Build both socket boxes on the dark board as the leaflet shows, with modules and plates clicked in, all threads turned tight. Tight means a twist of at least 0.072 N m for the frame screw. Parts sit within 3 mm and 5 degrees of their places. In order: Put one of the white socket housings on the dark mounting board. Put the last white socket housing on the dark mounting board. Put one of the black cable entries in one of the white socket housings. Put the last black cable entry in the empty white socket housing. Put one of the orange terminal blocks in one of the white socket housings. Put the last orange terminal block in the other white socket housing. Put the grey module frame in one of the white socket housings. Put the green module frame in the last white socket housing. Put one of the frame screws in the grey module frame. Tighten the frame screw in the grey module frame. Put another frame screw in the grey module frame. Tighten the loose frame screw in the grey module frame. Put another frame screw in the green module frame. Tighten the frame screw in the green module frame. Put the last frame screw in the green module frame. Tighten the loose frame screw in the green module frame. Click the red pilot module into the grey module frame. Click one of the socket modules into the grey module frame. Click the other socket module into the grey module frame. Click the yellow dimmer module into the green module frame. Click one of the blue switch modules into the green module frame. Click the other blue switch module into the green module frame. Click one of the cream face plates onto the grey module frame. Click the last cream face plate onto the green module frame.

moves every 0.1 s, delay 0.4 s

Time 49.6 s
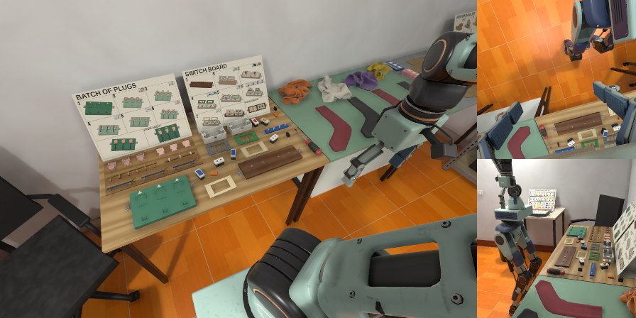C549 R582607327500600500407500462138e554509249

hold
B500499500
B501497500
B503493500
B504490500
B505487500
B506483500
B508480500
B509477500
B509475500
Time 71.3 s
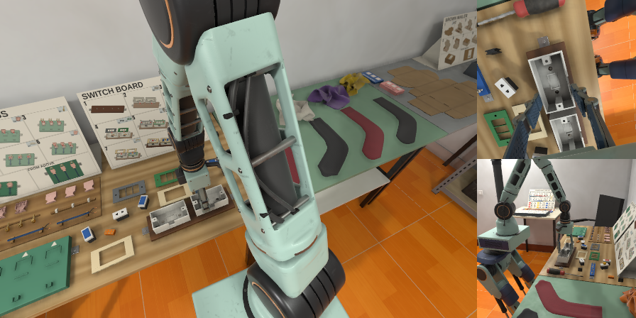C549 R471658339501600500541499409061e494512301

R500501500500500500512
hold
hold
hold
hold
hold
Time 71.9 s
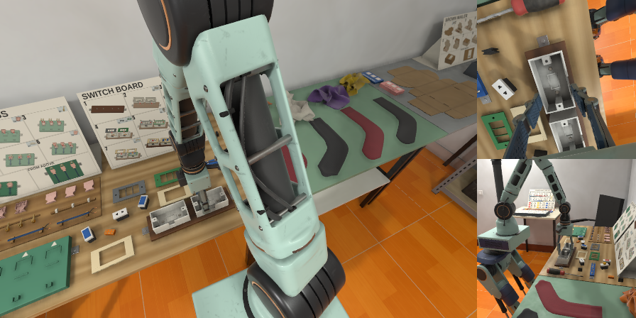C549 R471659339501600500541500409062e493513302

R500495500
R500485500
R501481503500503500500
R503485508500509500500
R507491517500519500460
R511495528500533500460
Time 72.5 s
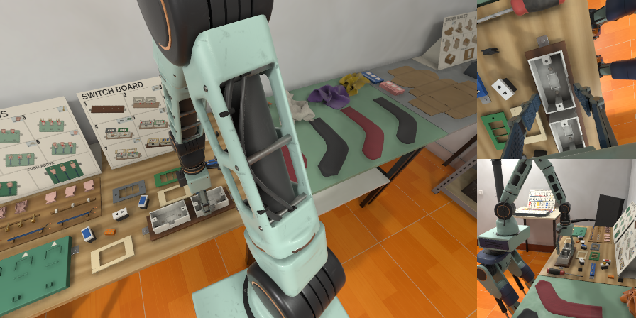C549 R471659339501600500541500409074e493513302

R514498536500543500460
R516500541500548500460
R517500542500549500465
R517500543500550500500e486514518
R516504541500548500500e484517519
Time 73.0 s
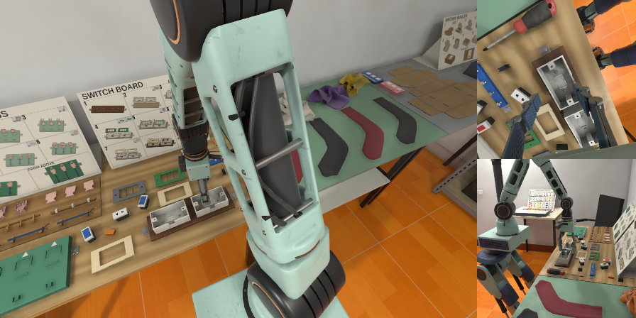C549 R475652348500600500505500400061e495512302

R515510539501545500500
R512517530501535500500
R507522517501520500500
R503520506501509500500
R500510501
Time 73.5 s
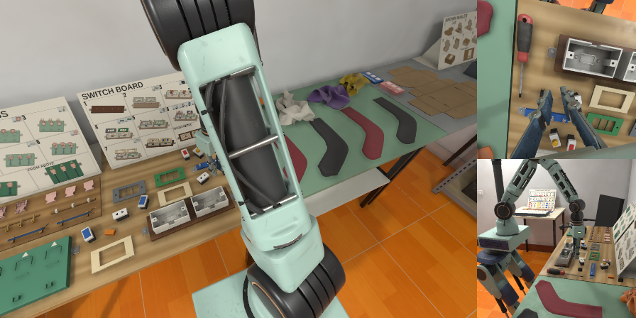C549 R484653371500600499423499436020e489520313

hold
hold
hold
R501505499
R502510499
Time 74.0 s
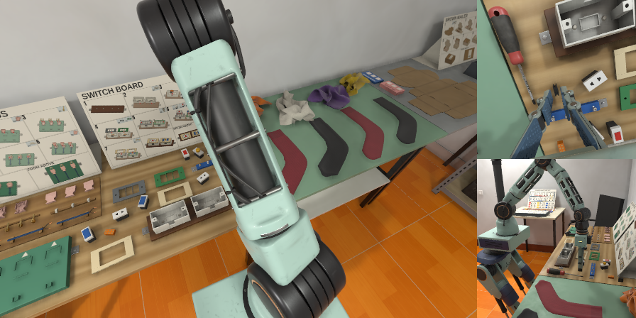C549 R486661377500600500409500459020e486526319

R502513500
R500511500
R500506500
R500502500500500500480
hold
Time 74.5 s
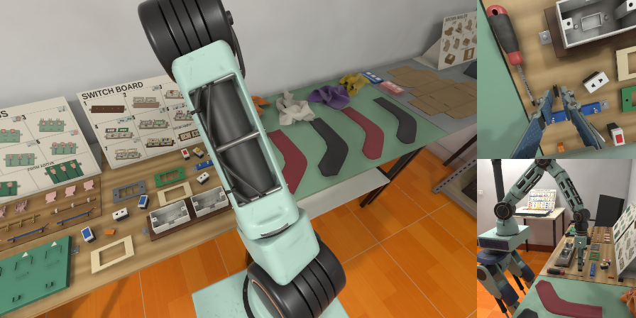C549 R487663377500600500409500459020e486527320

hold
hold
hold
hold
R500498500
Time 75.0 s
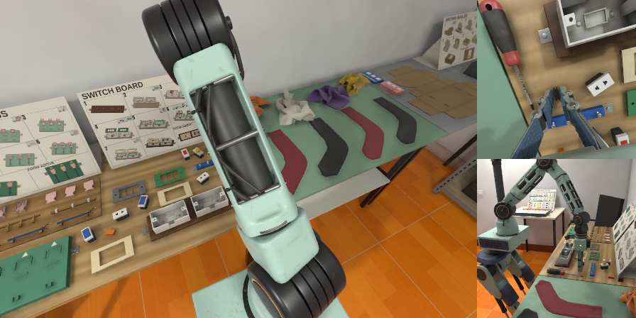C549 R487666377500600500409500459012e486528321

R500488499
R498476497500498500500
R492465488500491499500
R486461478500483499500
R477471465500472499500
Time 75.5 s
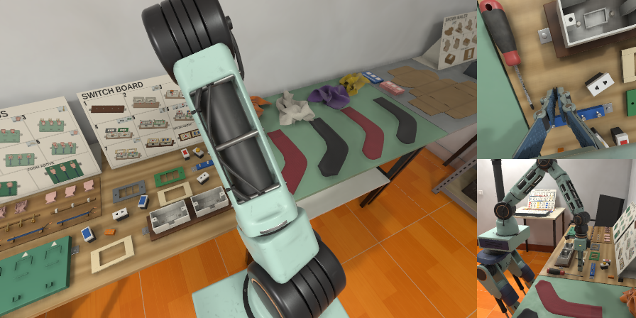C549 R487666377500600500409500459007e486528321

R470487456499464500500
R466497451499460500500
R466499450499460500500
R466500449499460500500e499491477
R466500450499460500500
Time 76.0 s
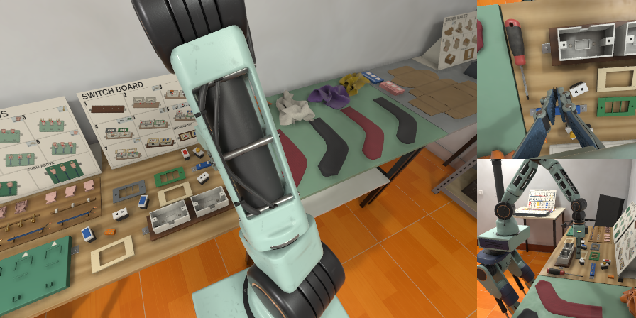C549 R479649366500600501427501432007e490515304

R466500450499460500500
R467501452500461500500
R472503459500467500500
R478505467499474500500
R487508480499484501500
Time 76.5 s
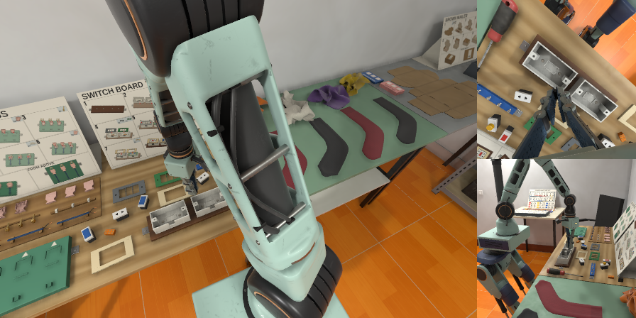C549 R461649339501600500494500400007e490510292

R494510491499493501500
R498508498499498500500
hold
R500500500
hold
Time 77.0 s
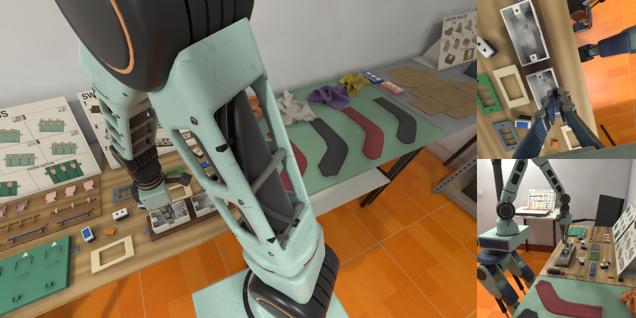C549 R449651322501600501540500408007e488510288

hold
R500501500
R500503500501500500500
R500507500
R500509499
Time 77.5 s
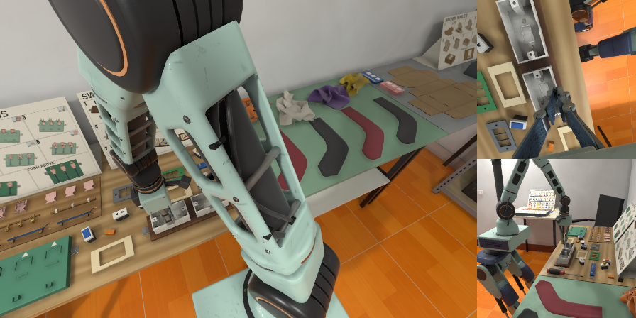C549 R449653321501600500542499409007e487511290

R500507500
hold
hold
R500500500
R500496500
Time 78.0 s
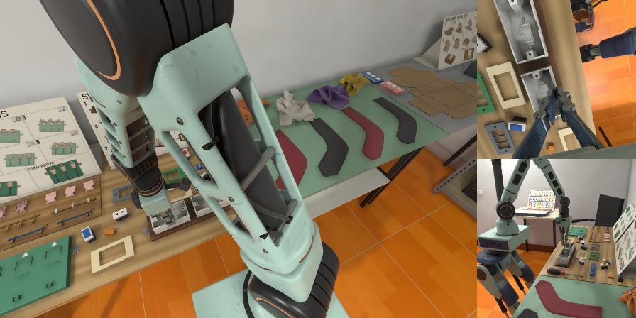C549 R448655321501600501542500409007e485512290

R500495500
R500498500
R499504500
R500508500
R500506500
R500502500
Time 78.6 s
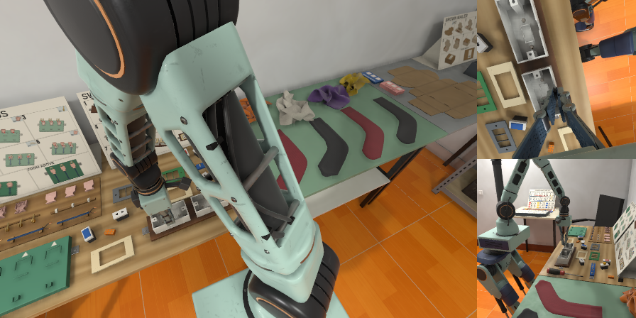C549 R448654321501600501542500409007e486511290

hold
hold
R500506500
R500511500
R499510500
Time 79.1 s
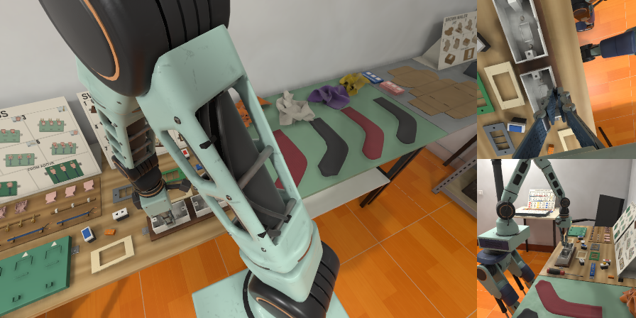C549 R448656321501600501542500409007e484512291

R499505500
R500502500
R500502500500500500510
hold
hold
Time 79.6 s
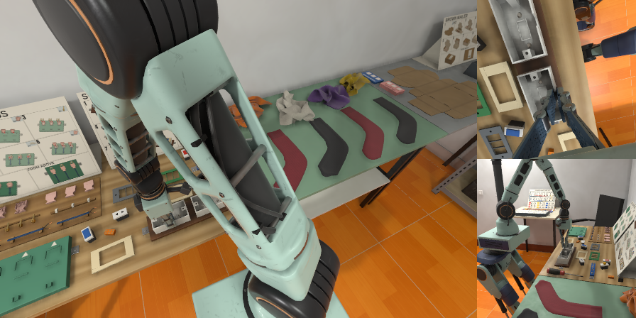C549 R448660321501600501542500409007e482514292

hold
R500498500500500500503
R500489500
R501479502
R502476508500503500500
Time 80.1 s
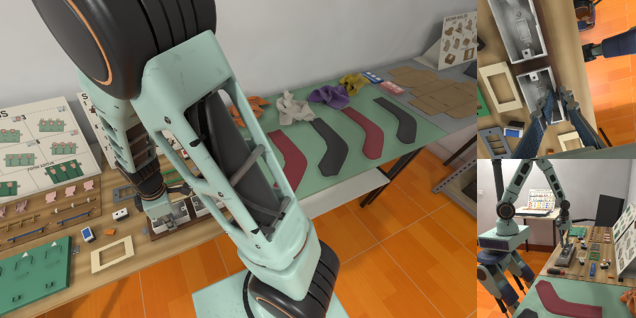C549 R448660321501600501542500409017e482514293

R504480518500507500500
R508487534500514500500
R512493548500520500500e498505514
R514498556500523500500
R514500558500524500500
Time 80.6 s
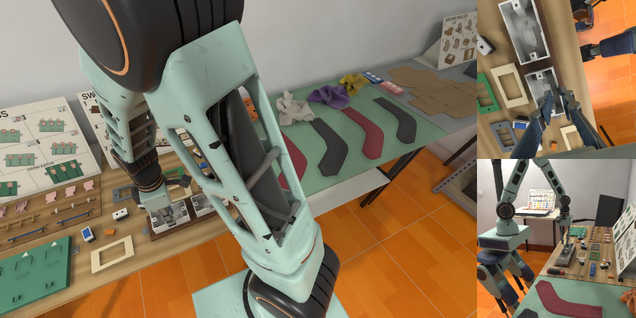C549 R449651325500600501537501407020e488510290

R515500559500525500500
R515500559500524500500
R514500558501524500500
R514500558501524500500
R515500558501524500500
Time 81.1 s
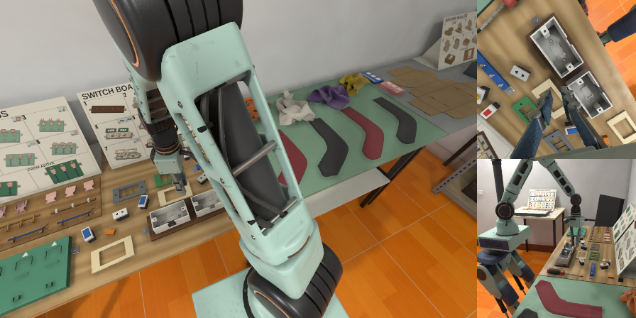C549 R456649350501600500500500400020e487514298

R514500559501525500500
R514500558501524500500e494527529
R514501558501524501500e495530530
R514501558501524501500
R515500559501524500500
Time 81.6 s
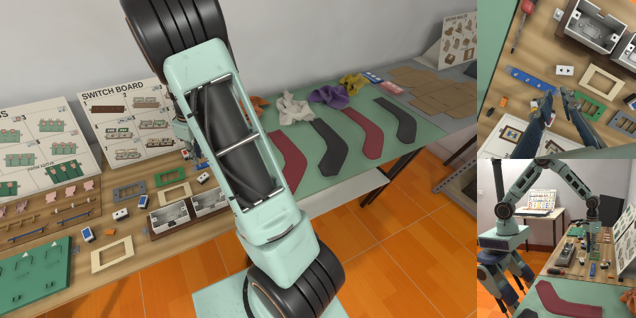C549 R464649385501600499452500412020e483527318

R514500558501524500500
R514501557501524500500
R511504548501520501500
R509507536502515501500
R505513520502508500500
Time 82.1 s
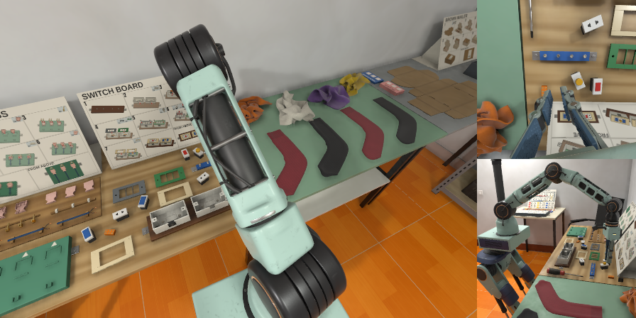C549 R472649414501600499421500439020e483542332

R501519508
R499523502
R499521500
R499513500
R500504500
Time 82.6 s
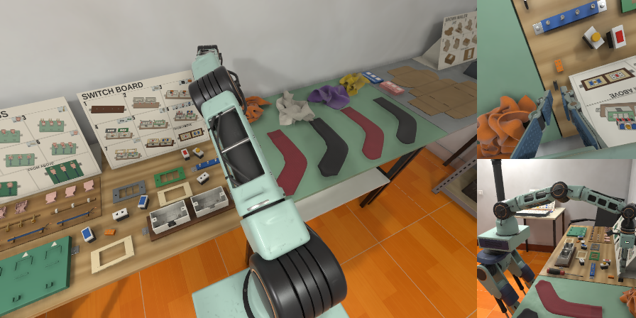C549 R477654432501600499407501463020e489565347

hold
hold
R501506499
R502511498
R502514498
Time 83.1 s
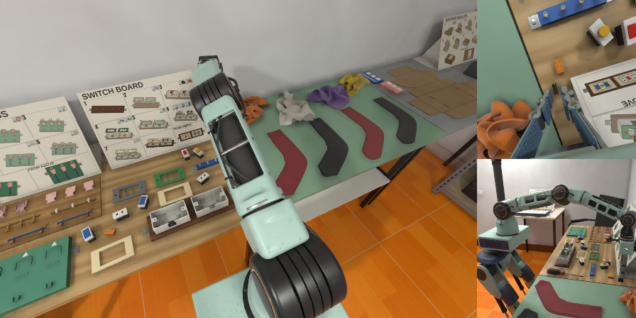C549 R477661433501600500407501463020e489569348

R501512499500501500500
R500508500
R500503500500500500480
hold
hold
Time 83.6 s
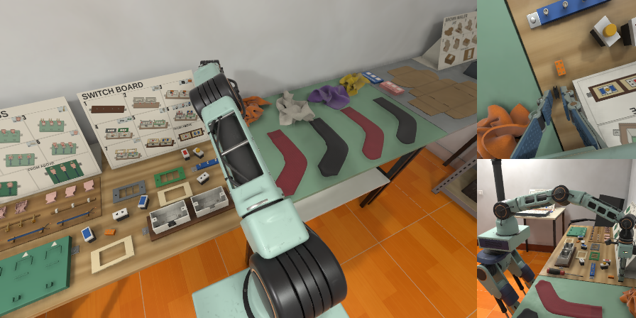C549 R477665432501600500407501463020e489569348

hold
hold
hold
R500497500
R500488500
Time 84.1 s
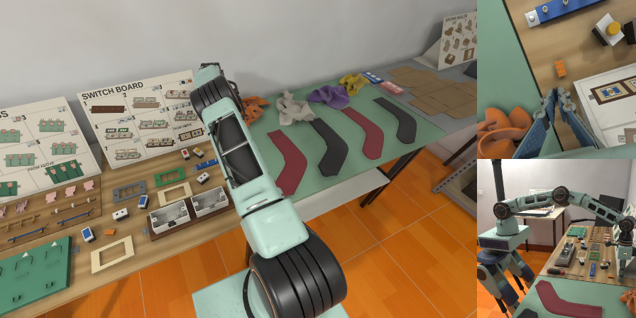C549 R477667432501600500407501463007e489571349

R500476496500502500500
R500465484500507500500
R501460470500513500500
R501470455499520500500e483445464
R502486445499525500500e481452460
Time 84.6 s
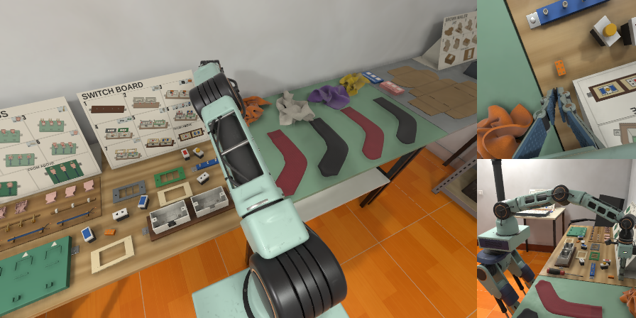C549 R477661431501600500407501465007e488567347

R502497440499527499500
R502499438498527499500
R502500439498527500500
R502501439499528500500
R502500438499528499500
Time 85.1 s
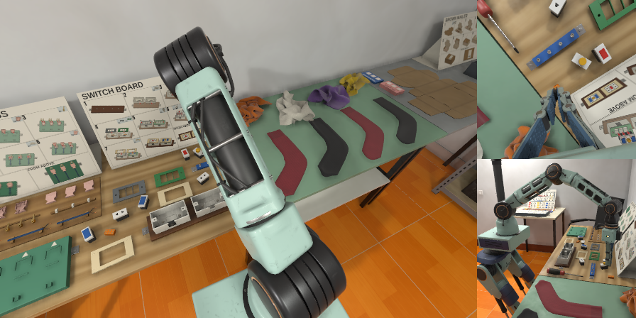C549 R478649407500600501400500502007e481538328

R501500439498527499500
R501500439498527499500e496480460
R502500439499528500500e498481459
R502500439499528500500
R502501440499527499500
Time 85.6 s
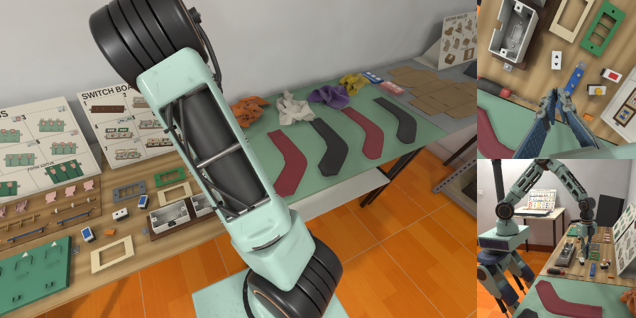C549 R479649377500600501411499546007e478525311

R501503448499523499500
R501505456499520499500
R501508473499513500500
R500511488499505500500
R500508497499501500500
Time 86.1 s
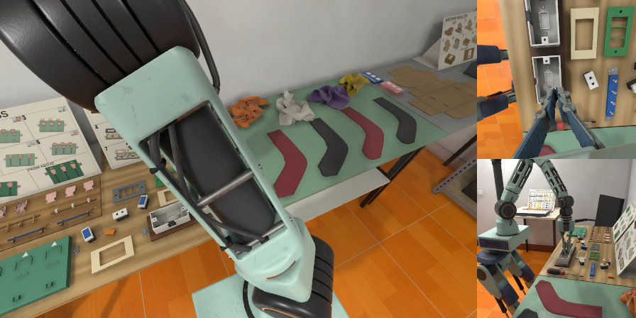C549 R479649345500600501445500583007e479514288

hold
hold
R500500500
hold
R500502500
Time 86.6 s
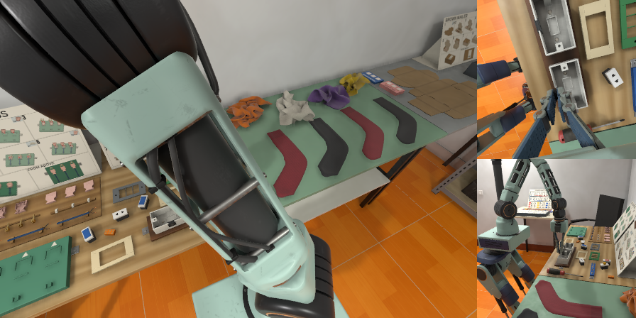C549 R479653335500600500459500591007e480512283

R499504500
R499507500
R500509500
hold
R500502500
hold
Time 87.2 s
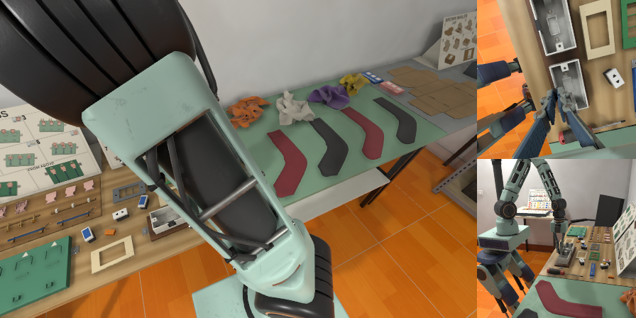C549 R479655335500600500459500591007e479513284

hold
R500505500499500500500
R500510500
R500509500
R500504500
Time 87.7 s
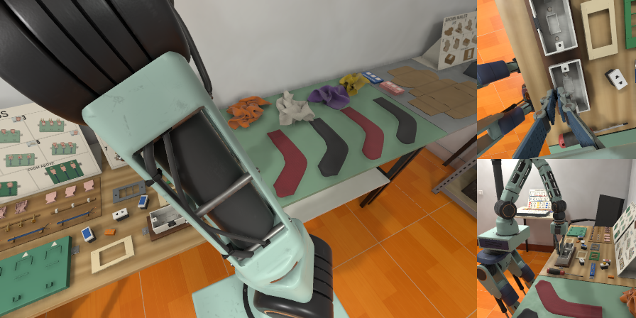C549 R479657335500600500459500591007e478514285

R500502500
R500501500500500500510
hold
hold
R500500500
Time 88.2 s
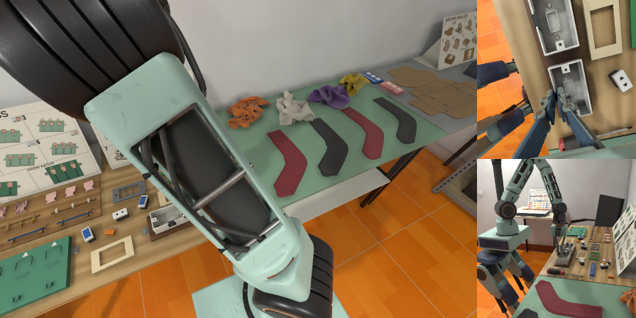C549 R479660335500600499459501591007e476516288

R500498500500500500523
R500488500
R498479500
R493480498500498500500
R485486497500494500500
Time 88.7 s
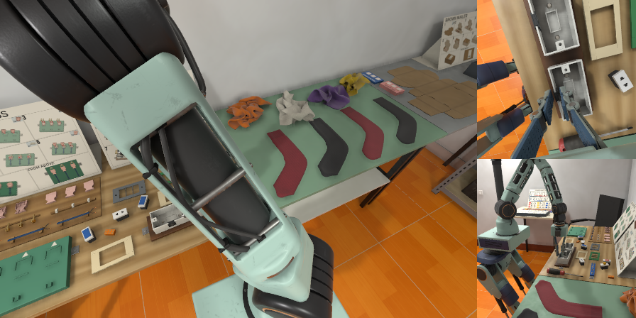C549 R479660335500600499459501591019e476516288

R468492493500487500500
R451496490500480500500
R442499486500477500500e482508485
R438500486500475500500e480510485
R437500486500475501500e480512488
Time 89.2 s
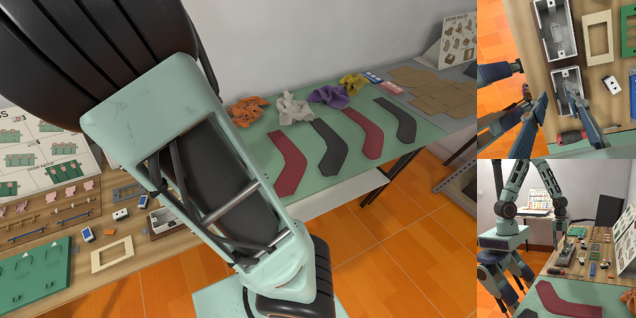C549 R474651334500600499453501588040e480512281

R438500486500475501500e481512492
R437500486500475501500e480513494
R438500486500475501500e480515495
R437501486500474501500
R438502486500475501500
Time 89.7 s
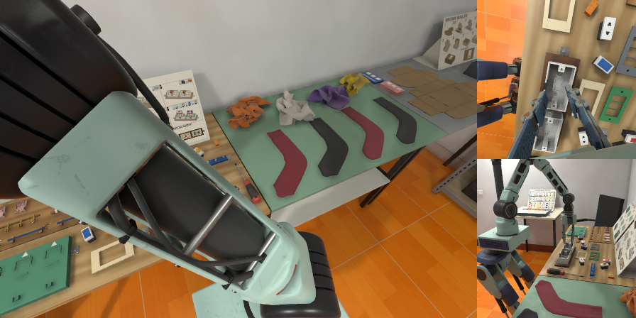C549 R443651327501600499420501559040e471516274

R442511487500477501500
R451522489500480501500
R469529493500487501500
R487528498500495502500
R497517501500499502500
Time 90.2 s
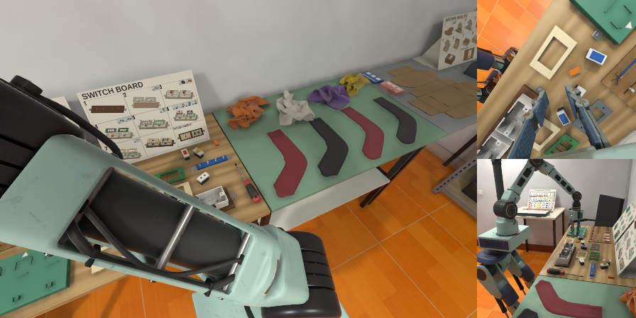C549 R409652320501600500401501516040e459526271

R500506501
R500500500
hold
hold
hold
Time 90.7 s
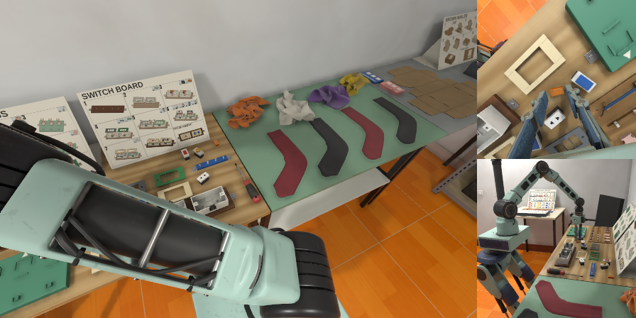C549 R397663317501600500400501500040e449537273

R500506501
R499512501
R499510501
R500503500500501500460
hold
hold
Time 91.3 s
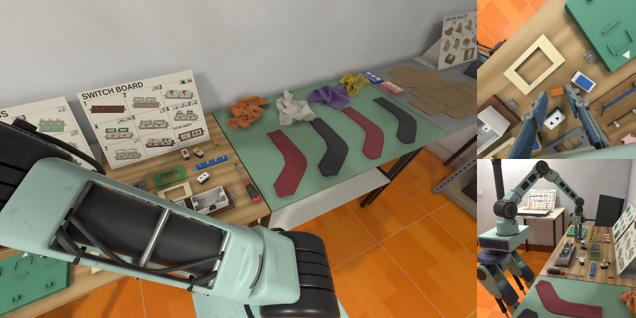C549 R397664317500600500400500500040e449537274

hold
hold
hold
R500498501
R501487501500499500500
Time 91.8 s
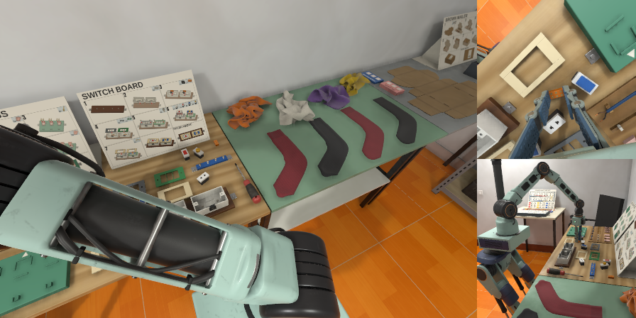C549 R397666317500600500400500501029e448539274

R505475501500498500500
R520465504500495500500e520474495
R535464508500492500500
R549474511500488499500
R558489513500485499500
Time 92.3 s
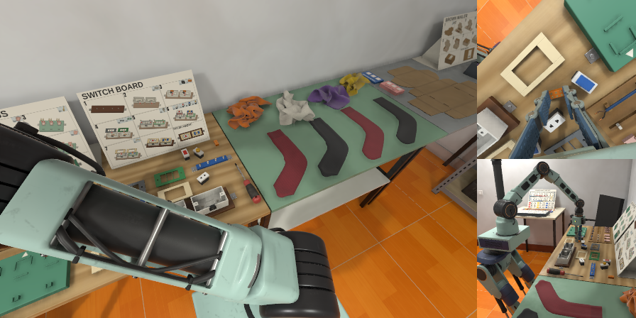C549 R397664317500600500400500500028e449538274

R561498514500484499500
R561500513500485499500
R557502513500486499500
R549504511500487499500
R531510507500492499500
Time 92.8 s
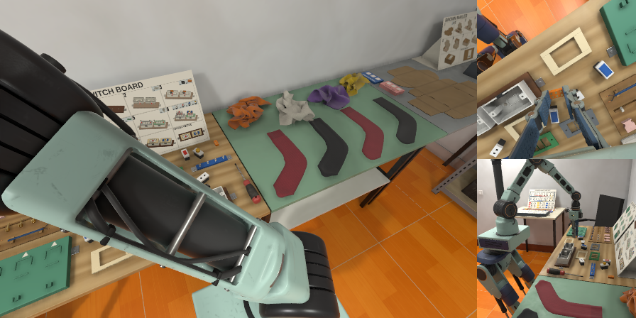C549 R421650323499600501402499479028e468519277

R514516504500497499500
R504521501
R501522500
R501514500500500500500
R500505500
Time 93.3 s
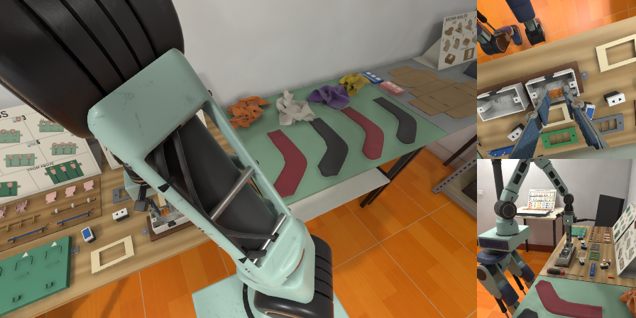C549 R444652328499600500408499460028e477514283

hold
hold
R500501500
R500503499501499500500
R500505499
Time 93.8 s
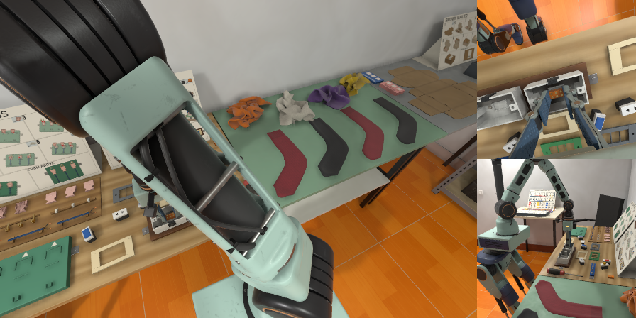C549 R445661328500600500409500459028e473518287

R500506499
R500504500
hold
hold
R500501501500501500510
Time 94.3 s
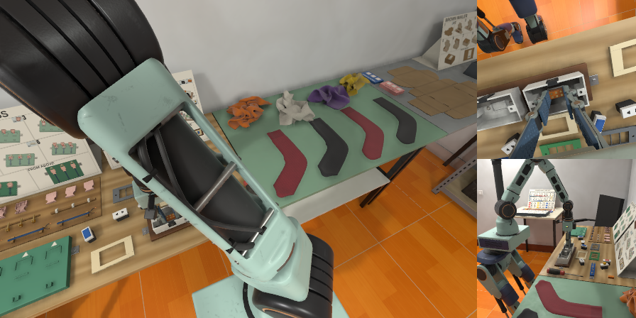C549 R445662328500600501409501458028e472518287

R500501501500500500509
R500501500500500500500
hold
R500494500
R500483500e508492488
R500476501
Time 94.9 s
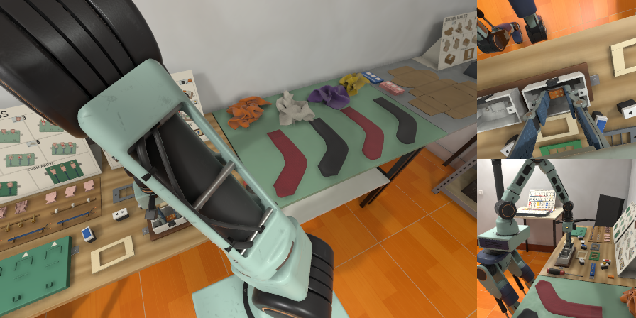C549 R445663328500600501409500458038e471519288

R500477501500501500500
R503483511500505500503
R508490524500512500500
R513495539500519500500
R517498550499524500500
